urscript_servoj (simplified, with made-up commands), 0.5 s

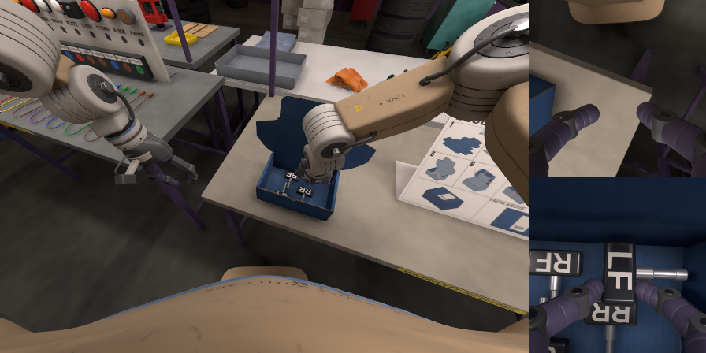R joints 104 4 -123 105 -68 -17 -60, 426 -153 59, 38 -14 -91, -34 -94 1, 22, tips 0 -19 146, 0 20 146. L joints 114 44 -104 123 -69 17 81, 339 209 177, 0 -24 -97, 1 97 -24, 30, tips 0 23 146, 0 -23 147. Torso joints 492. Base. Head 0 55. Camera 95 2 550, 57 0 -82, 0 -100 0
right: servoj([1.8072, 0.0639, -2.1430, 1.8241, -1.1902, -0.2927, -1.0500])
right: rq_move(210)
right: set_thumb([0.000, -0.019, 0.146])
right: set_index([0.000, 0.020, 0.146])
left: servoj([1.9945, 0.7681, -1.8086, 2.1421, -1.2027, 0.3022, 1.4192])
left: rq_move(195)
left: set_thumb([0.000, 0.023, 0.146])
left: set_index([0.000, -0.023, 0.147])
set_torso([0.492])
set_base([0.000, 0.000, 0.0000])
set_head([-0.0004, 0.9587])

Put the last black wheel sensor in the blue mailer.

right: servoj([1.7081, 0.0419, -2.1918, 1.7531, -1.1407, -0.3659, -1.0789])
right: rq_move(213)
right: set_thumb([0.000, -0.020, 0.146])
right: set_index([0.000, 0.021, 0.146])
left: servoj([1.9938, 0.7703, -1.8095, 2.1403, -1.2023, 0.3029, 1.4149])
left: rq_move(194)
left: set_thumb([0.000, 0.024, 0.146])
set_base([0.000, 0.000, 0.0001])
